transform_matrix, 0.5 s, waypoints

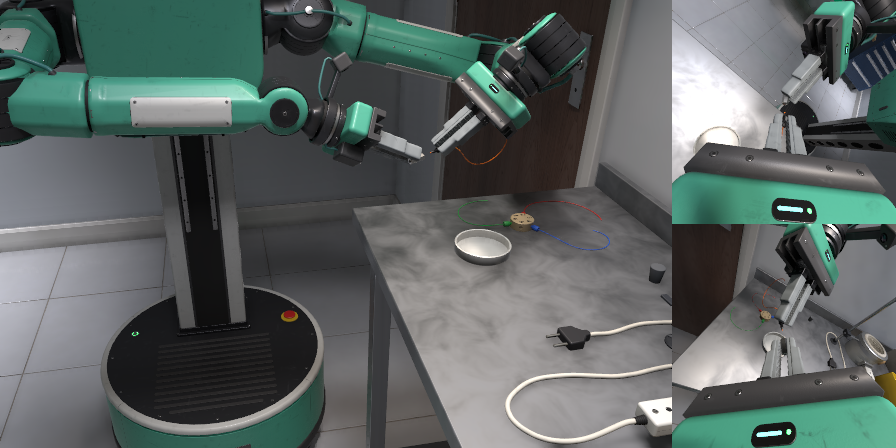R 496 347 992, 2 91 -41, 78 25 58, 10. L 484 404 999, -1 -74 -67, -83 -37 41, 7. Camera 1351 75 1369, -86 16 -49, 19 98 0
right matrix: -0.628 0.778 0.021 0.496 0.335 0.246 0.910 0.347 0.702 0.578 -0.415 0.992; gripper: 0.010
left matrix: 0.553 -0.833 -0.012 0.484 -0.567 -0.366 -0.738 0.404 0.610 0.415 -0.675 0.999; gripper: 0.007

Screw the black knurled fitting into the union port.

right matrix: -0.628 0.778 0.019 0.496 0.335 0.248 0.909 0.347 0.703 0.577 -0.416 0.992; gripper: 0.000
left matrix: 0.553 -0.833 -0.012 0.490 -0.567 -0.366 -0.738 0.393 0.611 0.415 -0.675 0.997; gripper: 0.000
